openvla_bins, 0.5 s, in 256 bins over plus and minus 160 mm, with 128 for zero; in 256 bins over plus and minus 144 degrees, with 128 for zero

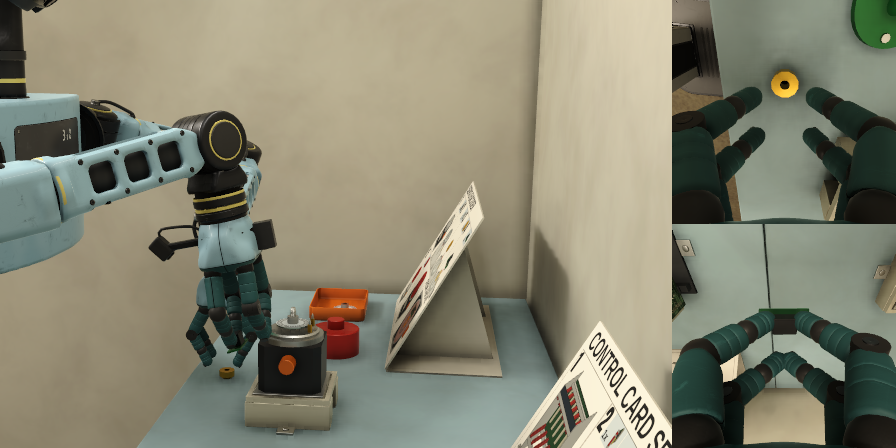R -102 123 1012, 19 97 16, 10 -18 98, 12, tips 19 -13 130, 19 15 130, -19 5 130, -19 -5 130. L -177 207 1394, -1 98 19, 100 2 -4, 32, tips 19 24 131, 19 -24 131, -19 -24 131, -19 24 131. Base. Camera 513, 1 -98 -19

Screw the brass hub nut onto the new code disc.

128 128 128 128 128 128 0 128 128 128 128 128 128 128 128 128 128 128 128 128 146 130 128 128 128 73 128 128 128 128 128 128 128 128 128 128 128 128 128 128 128
